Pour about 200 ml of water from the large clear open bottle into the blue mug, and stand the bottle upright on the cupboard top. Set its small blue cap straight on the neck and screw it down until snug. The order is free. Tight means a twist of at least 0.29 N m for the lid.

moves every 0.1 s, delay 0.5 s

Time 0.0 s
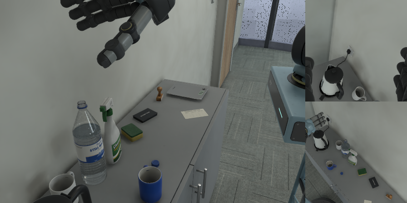C529 R473529370415543468455474585152t500408676i530590678m500590678r470590678e619433426

hold
R500503502t500503500i500497500m500497500r500497500
R499508504499501501500t500507500i500493500m500493500r500493500
R497518508498502503500t500510500i500490500m500490500r500490500
R496528512497503504500t500511500i500490500m500490500r500490500
R494537517496504505500t500509499i500490499m500490499r500490499
R493543520495505506500t500508499i500489499m500489499r500489499
R493546521494505507500t500506500i500489500m500489500r500489500
R493547521494505507500t500506500i500495500m500495500r500495500
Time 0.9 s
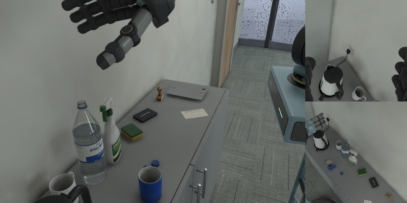C529 R472533372414541469456474586145t500414677i530583679m500583679r470583679e617434425

R494545521495506506500t500507500i500495500m500495500r500495500
R495543520495506506500t500508500
R495542519495506506500t500505501i500494500m500494500r500494500
R495542518495506505500t500498499i500499500m500499500r500499500
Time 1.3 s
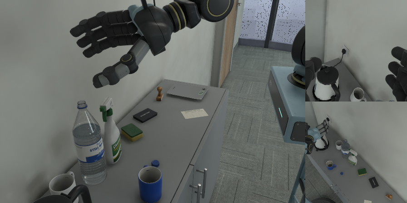C529 R469549379410532472464477590122t500424676i530570678m500570678r470570678e600436418

R496541517496507505500t500500499
R497540517496508504500t500502499i500499500m500499500r500499500
R498541517496509504500i500501500m500501500r500501500
R498543517496511504500
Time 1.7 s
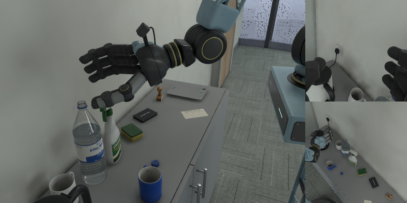C529 R467567388405522477473481594110t500431676i530565678m500565678r470565678e576445409

R498544516496513503500
R498545516496514503500
R499546517496515502500e459550480
R499548517496517501500e464550480
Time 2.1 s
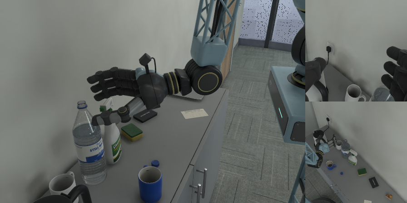C529 R466582394403516485482485597109t500432676i530564678m500564678r470564678e558455404

R499548516497518501500
R499548515497519500500
R499547516496519500500
R499544515496518499500
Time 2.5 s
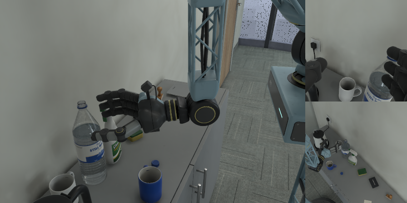C529 R465602403401511504503491600108t500433676i530564678m500564678r470564678e534479395

R499540513497516499500
R499532510497513499500
R500522507498509499500
R500513505499505499500e497510497
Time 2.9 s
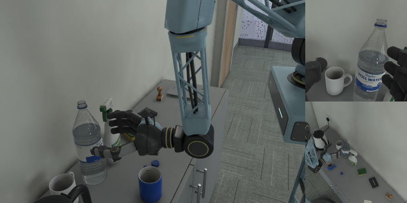C529 R464622410405511529529497596108t500433676i530564678m500564678r470564678e521499390

R500505503499502500500e500504496
R500501500e500501499
hold
hold
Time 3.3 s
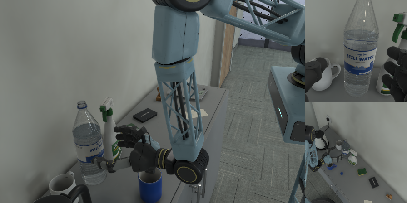C529 R464636415412513546547500588108t500433676i530564678m500564678r470564678e515512390

R497500502t500501500i500499500m500499500r500499500
R493500504t500505500i500498500m500498500r500498500
R487500507t500502500
R482500509t500504500i500498500m500498500r500498500
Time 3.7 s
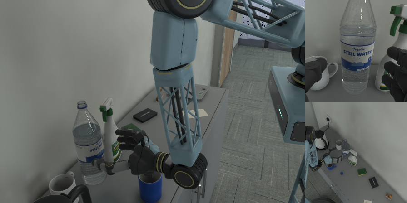C529 R464637415413514548548501588108t500433676i530564678m500564678r470564678e515513389

R477501512t500499500i500499500m500499500r500499500
R474502514
R472503515t500499500
R473504516
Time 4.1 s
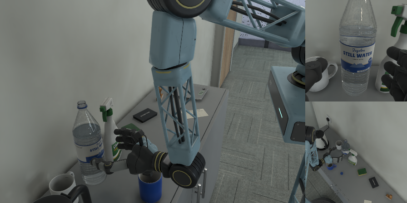C529 R461637417413514548548500588105t500435676i530563678m500563678r470563678e514513390

R474504516
R475504514
R477503512
R480502511
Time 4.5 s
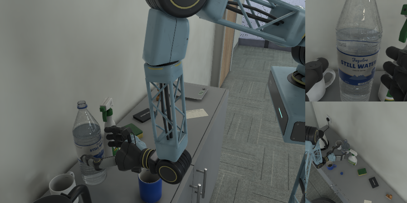C529 R451638422413514548548500588104t500435676i530563678m500563678r470563678e512513395

R485502509
R489501507
R493501504
R496501502
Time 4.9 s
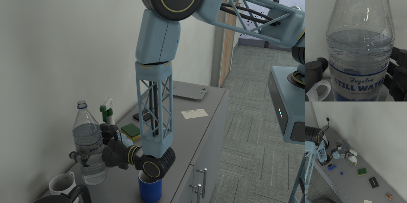C529 R440640428413514548548500588104t500435676i530563678m500563678r470563678e510516400

R498501501
hold
hold
hold
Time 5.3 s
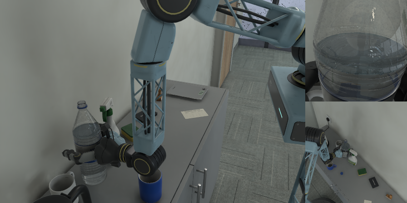C529 R435641431413514548548500588104t500435676i530563678m500563678r470563678e510517402

Rt500504500i500496500m500496500r500496500
Rt500505500i500495500m500495500r500495500
Ri500495500m500495500r500495500
Rt500503500i500495500m500495500r500495500
Rt500502500i500495500m500495500r500495500
Rt500502500i500495500m500495500r500495500
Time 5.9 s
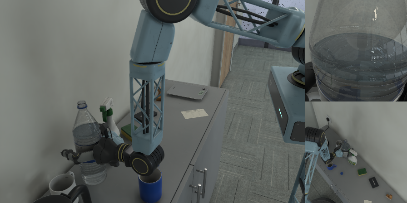C529 R434641431413514548548500588104t500435676i530563678m500563678r470563678e509517402

Rt500503500i500495500m500495500r500495500
Rt500504500i500495500m500495500r500495500
Rt500504500i500495500m500495500r500495500
Rt500504500i500495500m500495500r500495500
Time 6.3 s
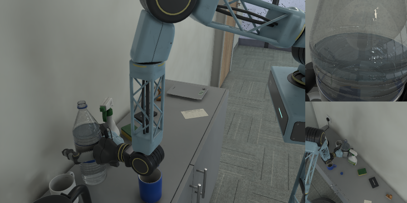C529 R434641431413514548548500588094t500439676i530557678m500557678r470557678e509517402

Rt500505500i500495500m500495500r500495500
Rt500505500i500495500m500495500r500495500
Rt500505500i500495500m500495500r500495500
Rt500505500i500495500m500495500r500495500
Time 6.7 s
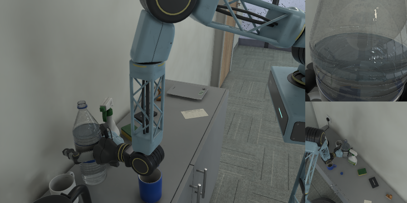C529 R434641431413514548548500588085t500442676i530551678m500551678r470551678e509517402

Rt500505500i500495500m500495500r500495500
Rt500505500i500495500m500495500r500495500
Rt500505500i500495500m500495500r500495500
Rt500505500i500495500m500495500r500500501
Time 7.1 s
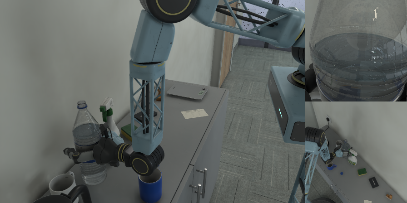C529 R434641431413514548548500588075t500447676i530545678m500545678r470545678e509517402

Rt500505500i500495500m500495500r500501500
Rt500499500i500500501m500495500
Rt500505500i500498500m500498500r500496500
Rt500514498i500494499m500494499r500491499
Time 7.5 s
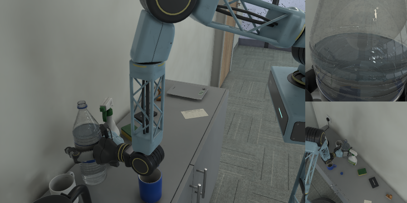C529 R434641431413514548548500588064t500452676i530540678m500540678r470540678e509517402

Rt500524495i500488497m500490498r500486498
Rt500525494i500488497m500488497r500487497
Rt500525494i500488498m500486497r500484497
Rm500487498
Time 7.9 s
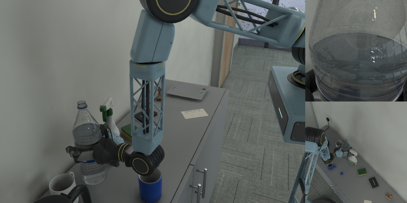C529 R434641431413514547548501588058t500454676i530537678m500536678r470541678e509517402

hold
hold
hold
R500497500
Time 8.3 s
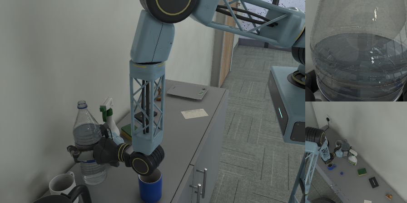C529 R434641431413514547548501588048t500461675i530531676m500533677r470536677e509517402

R501493500e504492496
R503488499e506487496
R508482496e507482499
R515479492e509478497
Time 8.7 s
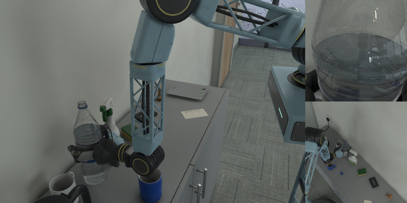C529 R434641431413513548548500588045t500462674i530529676m500531677r470534677e509517402

R523478488
R531482483
R536485482500500498500
R537489486503499498500
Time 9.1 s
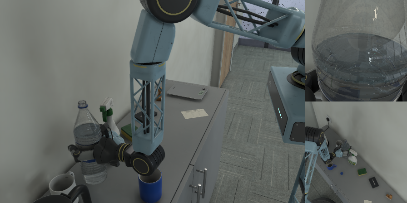C529 R435639431413513548548500588045t500462674i530529676m500531677r470534677e511514401

R534488492505497498500
R531489501508495497500
R528488509511493496500
R527490514514492496500
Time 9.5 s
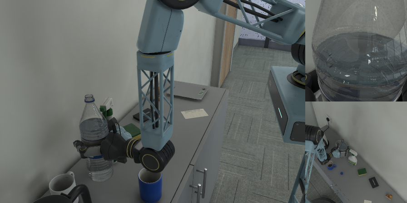C529 R446632425413513547548500588045t500462674i530529676m500531677r470534677e515507397

R525492516515491496500
R524494517515491495500e501505492
R524496518514492494500e501506492
R524498518514492493500e500508494
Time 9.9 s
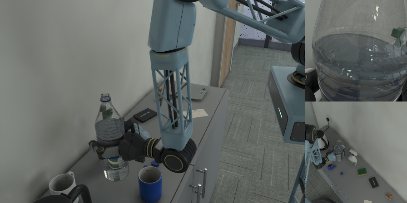C529 R459628423411510544543491590045t500462674i530529676m500531677r470534677e517505392

R523500519515492493500e498511495
R522504520515492492500e497515494
R521506520515492492500
R521509520515493492500
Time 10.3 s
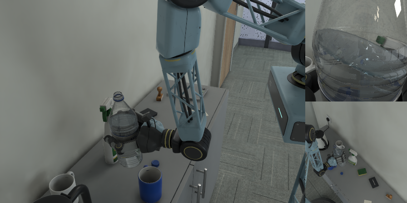C529 R469625429406506533530470591045t500462674i530529676m500530677r470533677e517508389

R520511522515493491500
R519513522515493490500
R519514521515494490500
R517516519515495489500e497528489
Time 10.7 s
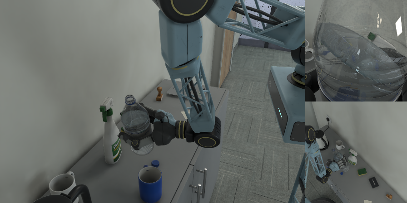C529 R477627436403508524518452586044t500462674i530529676m500530677r470533677e515514387

R515517516515495488500e500528486
R512517512515495489500e502524485
R510517509514495489500e505520486
R507514504513496489500e508512483
